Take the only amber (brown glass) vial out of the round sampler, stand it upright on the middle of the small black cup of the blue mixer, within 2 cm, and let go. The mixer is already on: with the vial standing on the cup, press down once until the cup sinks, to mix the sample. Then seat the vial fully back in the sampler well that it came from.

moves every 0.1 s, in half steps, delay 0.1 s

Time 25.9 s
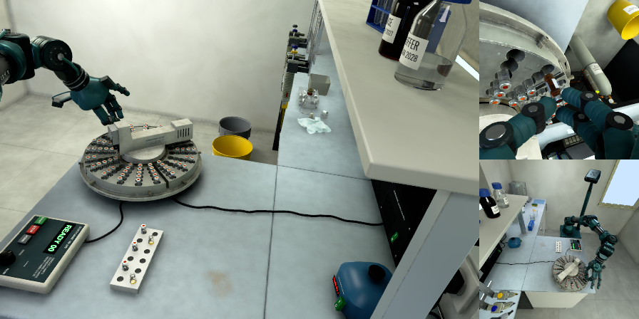C534 R429626480542582539478467592001t500488644i535583643m512510646r488504645l465583643

R502502500502504500500
R500504500
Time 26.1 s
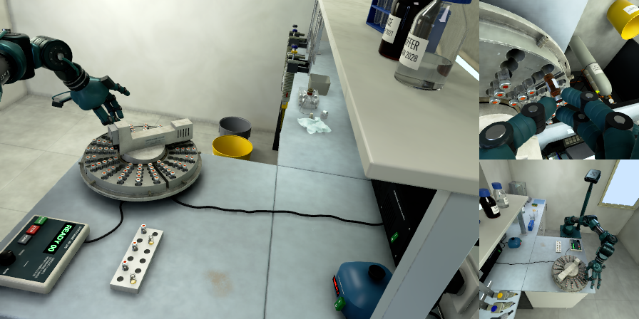C534 R429626480543582539479467592001t500488644i535583643m512510646r488504645l465583643

R500502498502502500500
R500504498502502502500
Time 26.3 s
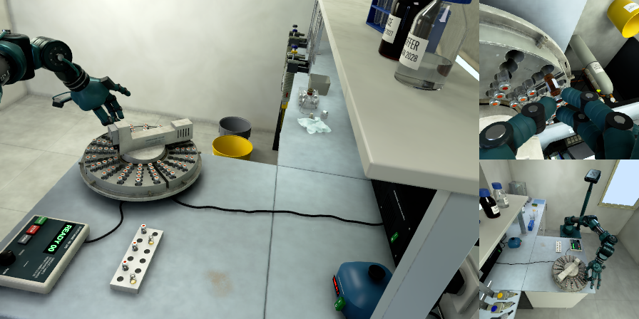C534 R430626480543581539480467592001t500488644i535583643m512510646r488504645l465583643

R500502498502504502500
R502504498502504500500
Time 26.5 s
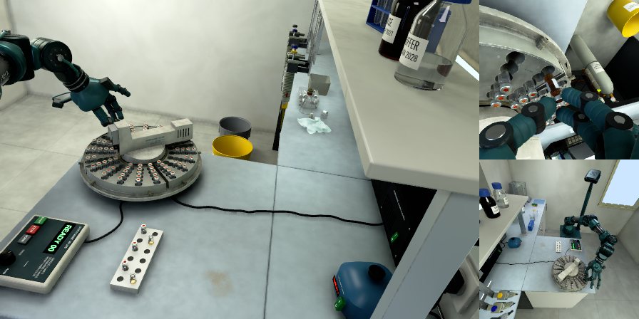C534 R429627480543581539480466592001t500488644i535583643m512510646r488504645l465583643

R500506500
R500506500
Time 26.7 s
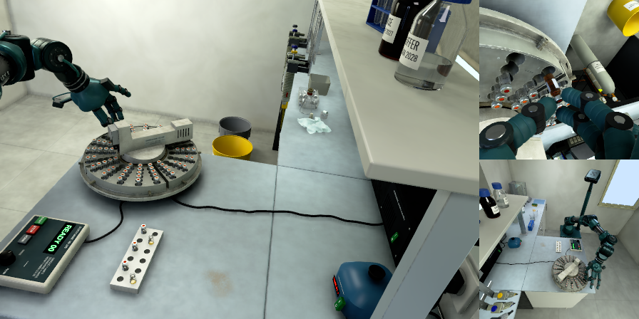C534 R430627479543581539482465592001t500488644i535583643m512510646r488504645l465583643

R500508500
R500506500
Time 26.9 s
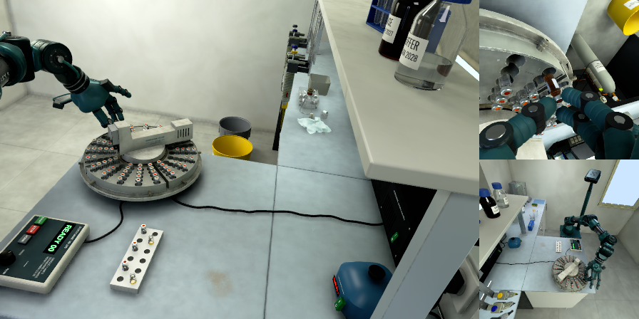C534 R430628479543581539482465592001t500488644i535583643m512510646r488504645l465583643

R500504502
R499502504
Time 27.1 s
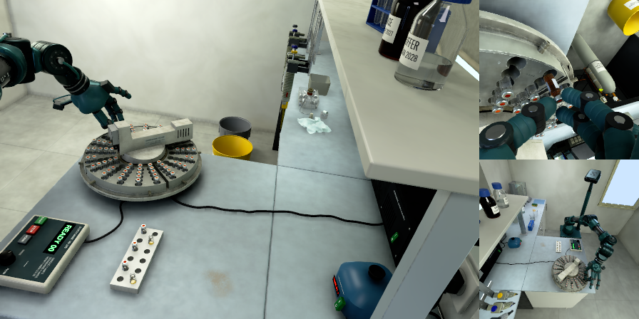C534 R430628479543581539482465592001t500488644i535583643m512510646r488504645l465583643

R501502506
R501500506
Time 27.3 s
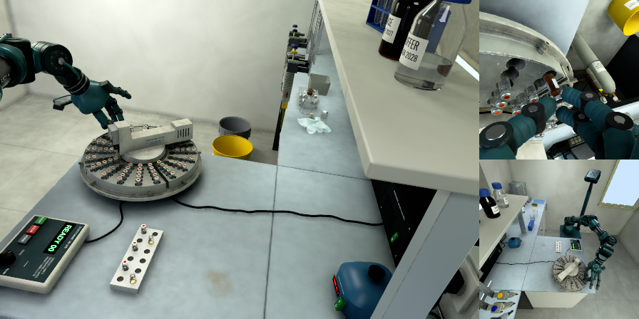C534 R430629480543581539482465592001t500488644i535583643m512510646r488504645l465583643

R501500504502500500500
R498502500505500497500
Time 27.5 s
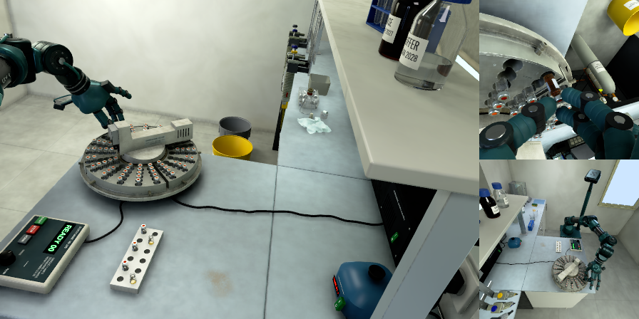C534 R430629480543581539482465592001t500488644i535583643m512510646r488504645l465583643

R497506497505500495500
R495510497506500493500
